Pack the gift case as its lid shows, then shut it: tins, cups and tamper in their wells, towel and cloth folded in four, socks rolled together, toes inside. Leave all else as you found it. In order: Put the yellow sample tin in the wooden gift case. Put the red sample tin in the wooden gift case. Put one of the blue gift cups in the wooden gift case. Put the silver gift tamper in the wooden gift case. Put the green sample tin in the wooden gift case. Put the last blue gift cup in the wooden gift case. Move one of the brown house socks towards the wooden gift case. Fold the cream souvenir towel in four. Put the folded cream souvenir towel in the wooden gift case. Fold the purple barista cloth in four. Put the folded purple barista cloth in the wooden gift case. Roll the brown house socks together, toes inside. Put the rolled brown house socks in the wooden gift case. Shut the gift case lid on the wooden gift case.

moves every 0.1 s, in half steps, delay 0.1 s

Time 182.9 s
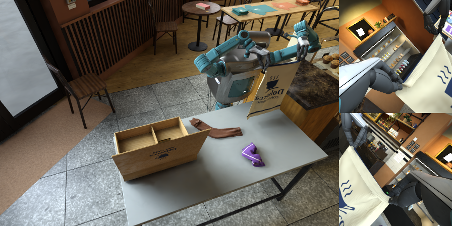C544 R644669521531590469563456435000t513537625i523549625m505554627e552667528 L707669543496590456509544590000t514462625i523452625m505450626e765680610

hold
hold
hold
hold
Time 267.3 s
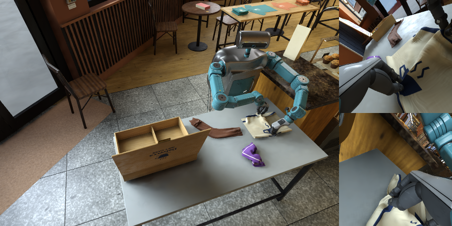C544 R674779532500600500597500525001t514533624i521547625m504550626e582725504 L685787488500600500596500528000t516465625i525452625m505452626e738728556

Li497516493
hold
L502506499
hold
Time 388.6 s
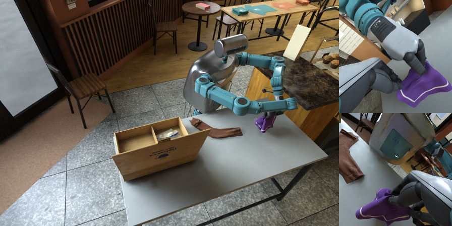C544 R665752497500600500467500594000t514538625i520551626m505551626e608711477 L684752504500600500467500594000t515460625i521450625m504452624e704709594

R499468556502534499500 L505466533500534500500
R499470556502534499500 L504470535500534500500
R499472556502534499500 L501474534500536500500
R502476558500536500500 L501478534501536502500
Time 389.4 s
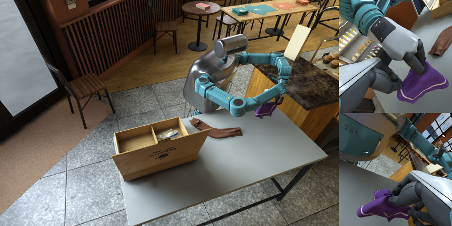C544 R665740520500600499514501599000t515538625i520551626m505551626e601707471 L685741517500600499514501599000t514460625i521451625m504452624e708708610

R506486556501536502500 L498484533500536500500
R505488554500536500500 L498488533500536500500
R507488553502536499500 L496490532500536500500
R506490552502534499500 L495490530500534500500
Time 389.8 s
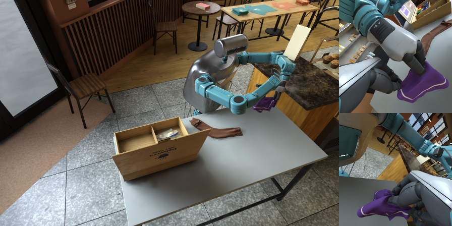C544 R666737532500600500539500592000t515538625i520551626m505551626e601702472 L684737524500600500539500592000t513459624i521451625m504451624e709708614

R505490550500532500500 L497492529503532501500
R505492539500526500500 L497494525503526501500
R504494526500518500500e505472513 L498496516500518500500
R501498513500510500500 L499496507500508500500
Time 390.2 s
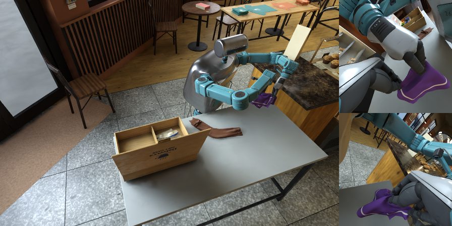C544 R668734544500600500562500579000t515538625i520551626m505551626e603696475 L683735532500600500562500578000t513459624i521451625m504451625e709709615

R500500504
R500502500
hold
hold
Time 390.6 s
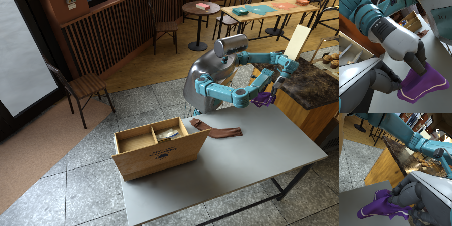C544 R668734545500600500565500576000t515538625i520551626m505551626e603694476 L683734532500600500565500576000t512459624i521451625m504451625e709709615

L500500500500502500500
hold
hold
hold
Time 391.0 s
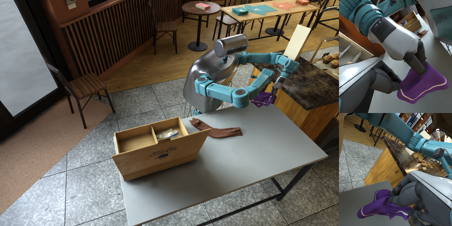C544 R668734545500600500565500576000t515538625i520551626m505551626e603694476 L683734532500600500566500575000t512459624i521451625m504451625e709709615

hold
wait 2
B500499499
B497493494
B493485486
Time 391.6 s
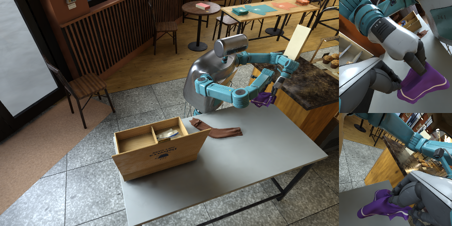C544 R668734545500600500565500576000t515538625i520551626m505551626e603694476 L683734532500600500566500575000t512459624i521451625m504451625e709709615

B489475478
B486466471
B482459465
B479453459
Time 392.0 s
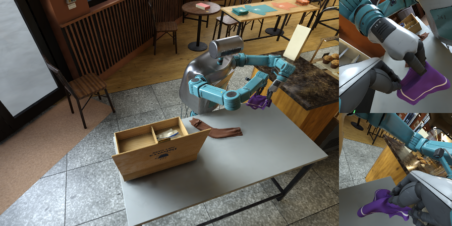C544 R655734535500600500570500571000t515538625i520551626m505551626e585694470 L669734521499600500570500571000t512459624i521452625m504451625e700709602

B476448454
B474444451
B473441449
B472440448
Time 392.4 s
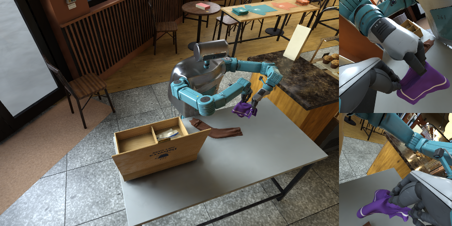C544 R623734514500600500579500561000t515538625i520551626m505551626e545694460 L635734499500600500580500561000t512459624i521452625m504451625e677709575

B472440447
B473442449
B475445452
B477449455
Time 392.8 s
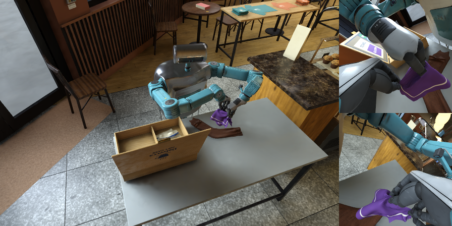C544 R582734496500600500588500547000t515538625i520551626m505551626e496694455 L591734479500600500588500547000t511458624i521452625m504453624e645709547

B479454460
B482461466
B486469472
B490477479
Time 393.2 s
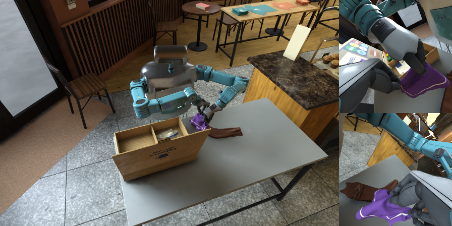C544 R551734488500600500593500537000t515538625i520551626m505551626e458694457 L559734470500600500593500536000t511458624i521452625m504451625e618709530

B494486488
R503500501 B498494495
hold
hold
